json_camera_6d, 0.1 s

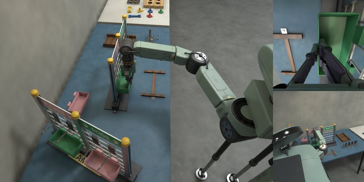R -39 -58 1140, 4 67 74, -99 -6 11, 2. Base. Camera 931, 0 -66 -75
{"arm": {"position": [-0.039, -0.058, 1.140], "rotation": [-0.115, 0.740, -0.662, -0.993, -0.060, 0.106], "gripper": 0.002}, "base": [0.000, 0.000, 0.000]}

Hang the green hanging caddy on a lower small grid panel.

{"arm": {"position": [-0.043, -0.055, 1.145], "rotation": [-0.116, 0.742, -0.661, -0.993, -0.063, 0.103], "gripper": 0.000}, "base": [0.000, 0.000, 0.000]}
